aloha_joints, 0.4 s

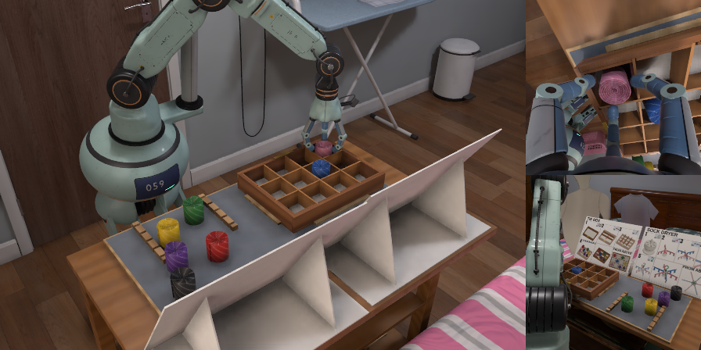R joints -48 29 94 -10 50 99, 338 388 77, 0 -1 -100, 71 -70 0, 58, tips 0 -38 146, 32 18 146, -32 18 146. Torso joints 221. Base. Camera 1299 -524 869, -67 48 -56, 59 80 -1
[-0.834, 0.515, 1.646, -0.174, 0.874, 1.721, 0.41, 0.000, -0.038, 0.146, 0.032, 0.018, 0.146, -0.032, 0.018, 0.146, 0.221, 0.000, 0.000, 0.000]

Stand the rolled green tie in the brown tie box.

[-0.836, 0.503, 1.642, -0.172, 0.890, 1.719, 0.42, 0.000, -0.038, 0.146, 0.033, 0.019, 0.146, -0.033, 0.019, 0.146, 0.221, 0.000, 0.000, 0.000]
